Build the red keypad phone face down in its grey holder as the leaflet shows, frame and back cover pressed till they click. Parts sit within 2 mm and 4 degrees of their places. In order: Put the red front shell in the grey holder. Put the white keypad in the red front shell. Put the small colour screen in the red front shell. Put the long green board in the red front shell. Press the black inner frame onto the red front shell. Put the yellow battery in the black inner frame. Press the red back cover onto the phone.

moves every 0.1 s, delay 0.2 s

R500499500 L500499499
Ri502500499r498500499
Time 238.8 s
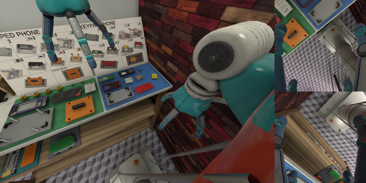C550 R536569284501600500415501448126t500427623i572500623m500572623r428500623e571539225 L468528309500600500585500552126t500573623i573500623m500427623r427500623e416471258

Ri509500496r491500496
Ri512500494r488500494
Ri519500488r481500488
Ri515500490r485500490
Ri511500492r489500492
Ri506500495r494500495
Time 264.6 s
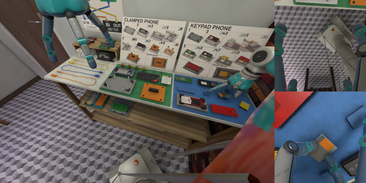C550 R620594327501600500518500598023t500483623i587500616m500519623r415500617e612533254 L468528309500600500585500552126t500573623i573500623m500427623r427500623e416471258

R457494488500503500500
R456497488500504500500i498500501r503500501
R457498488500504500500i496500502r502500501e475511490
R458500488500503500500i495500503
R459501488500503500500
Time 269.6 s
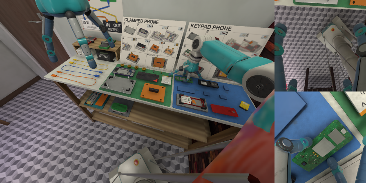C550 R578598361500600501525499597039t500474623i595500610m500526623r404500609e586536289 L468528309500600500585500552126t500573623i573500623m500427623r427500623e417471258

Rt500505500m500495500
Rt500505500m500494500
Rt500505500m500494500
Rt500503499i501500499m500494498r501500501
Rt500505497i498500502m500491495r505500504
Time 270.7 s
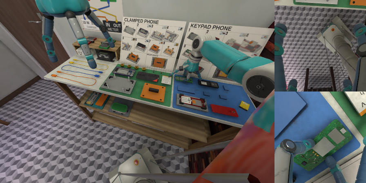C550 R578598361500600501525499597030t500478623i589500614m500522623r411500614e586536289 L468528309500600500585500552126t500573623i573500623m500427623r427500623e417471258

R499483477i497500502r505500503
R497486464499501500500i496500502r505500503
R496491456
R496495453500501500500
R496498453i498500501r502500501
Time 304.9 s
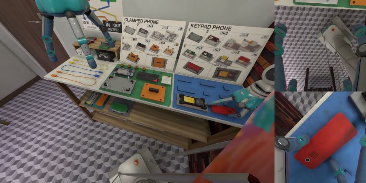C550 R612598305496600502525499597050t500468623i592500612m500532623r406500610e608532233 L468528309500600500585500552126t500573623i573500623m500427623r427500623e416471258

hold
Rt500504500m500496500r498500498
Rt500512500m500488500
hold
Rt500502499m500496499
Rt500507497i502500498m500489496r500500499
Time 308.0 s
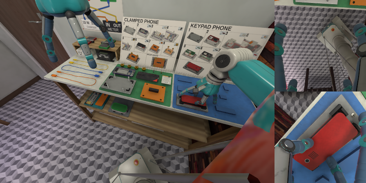C550 R576593317498600500529500596034t500476623i579500620m500524623r418500619e593541246 L468528309500600500585500552126t500573623i573500623m500427623r427500623e416471258

hold
Rt500506498i501500499m500491497r498500499
Rt500502499i508500495m500496498r493500495
Rt500498500i511500493m500501500r489500492
Rt500496500i511500493m500503500
Rt500496500i510500493m500504500r492500493
Ri508500494m500503500r495500496
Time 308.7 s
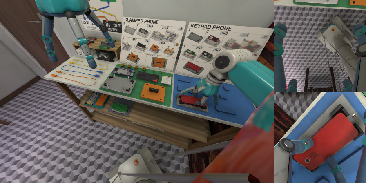C550 R576593316498600500529500596036t500475623i589500614m500525623r409500613e593541245 L468528309500600500585500552126t500573623i573500623m500427623r427500623e416471258

hold
hold
R501498500
R501497500
R498497501500500499500
R494496503500500498500
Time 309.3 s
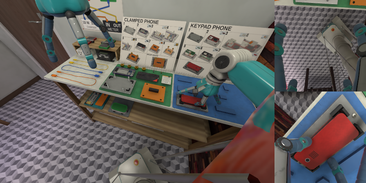C550 R577593317498600500529500596041t500472623i596500609m500527623r404500609e593541246 L468528309500600500585500552126t500573623i573500623m500427623r427500623e416471258

R493496503
hold
hold
hold
Rt500505500m500494500
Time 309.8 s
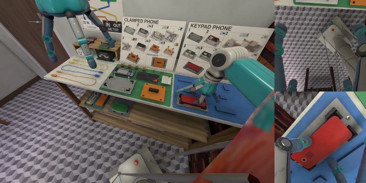C550 R575592318500600500529500596041t500472623i596500609m500528623r404500609e591542247 L468528309500600500585500552126t500573623i573500623m500427623r427500623e417471258

R500500499
Rt500505500m500494500
R500501499t500501500m500498499
Rt500509496i499500501m500486494r501500501
R500499500t500503500i500500499m500498500r500500499
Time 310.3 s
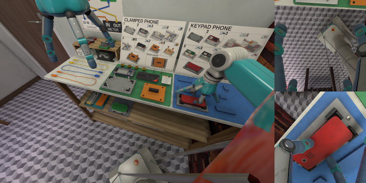C550 R574593317500600500529500596030t500478623i596500609m500522623r404500609e591542247 L468528309500600500585500552126t500573623i573500623m500427623r427500623e416471258

Rt500507497i499500501m500490496r501500501
Rt500513494i497500502m500481490r503500502
Rt500498502i502500498m500504502r497500498
R501503500r498500498
R501507500500499500500
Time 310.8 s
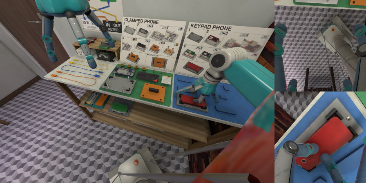C550 R574593318500600500529500596002t500490619i593500611m500506617r407500611e591542247 L468528309500600500585500552126t500573623i573500623m500427623r427500623e416471258

R500509500t500496501r499500499
R500512499t500496501
R500513499t500496502m500505502
R500511499t500495503m500506503
R500506499t500495503m500504502
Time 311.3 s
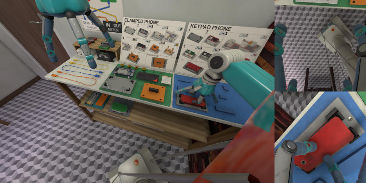C550 R575594318500600501528499596019t500483620i596500608m500516621r404500609e591542248 L468528309500600500585500552126t500573623i573500623m500427623r427500623e417471259

R500501499t500502500i498500502m500495498r502500502
R500496499t500507497i495500504m500487494r505500504
R500492499t500510496m500484492r505500504
R500492499t500495503i502500499m500508504r498500498
Rr496500497
hold
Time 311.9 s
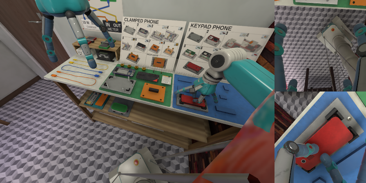C550 R574592318500600500528500596001t500491618i592500612m500505616r408500612e592541247 L468528309500600500585500552126t500573623i573500623m500427623r427500623e417471258

hold
R501494499t500492500m500509501
R501487498t500484500m500516500
R499472494t500479500m500521500
R497459489
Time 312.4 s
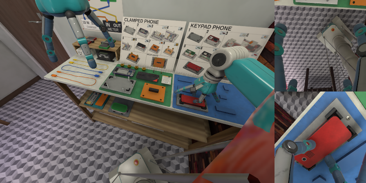C550 R575590317500600500528500596032t500477623i596500609m500522623r404500608e592541247 L468528309500600500585500552126t500573623i573500623m500427623r427500623e417471258

R496459486
R496467487
R498481492
R500493497
hold
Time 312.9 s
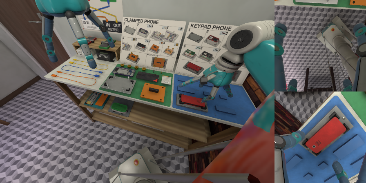C550 R573572312500600501528499596069t500458623i596500609m500541623r404500608e593541246 L468528309500600500585500552126t500573623i573500623m500427623r427500623e417471258

hold
hold
hold
hold
hold
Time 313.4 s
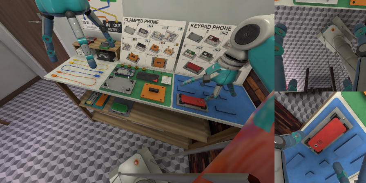C550 R573572312500600500528500596069t500458623i596500609m500541623r404500608e593541246 L468528309500600500585500552126t500573623i573500623m500427623r427500623e416471258

hold
hold
hold
hold
hold
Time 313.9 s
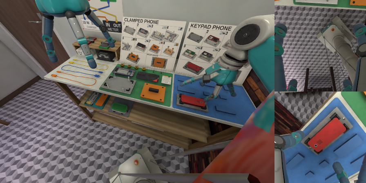C550 R573572312500600500528500596069t500458623i596500609m500541623r404500608e593541246 L468528309500600500585500552126t500573623i573500623m500427623r427500623e416471258

done
